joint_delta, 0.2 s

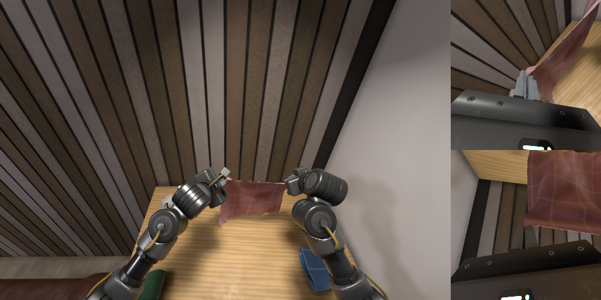R joints 24 10 -24 117 50 -89 136, 614 -234 1108, 75 3 -66, -24 94 -23, 2. L joints 25 4 -34 108 -10 -66 -21, 614 7 1105, 79 -38 -49, -61 -47 -63, 2. Torso joints 902. Base. Head 0 38. Camera 137 0 1610, 79 0 -62, 0 -100 0

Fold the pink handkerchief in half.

R458473524494501526466498 L466481553495410482520498 B500500500
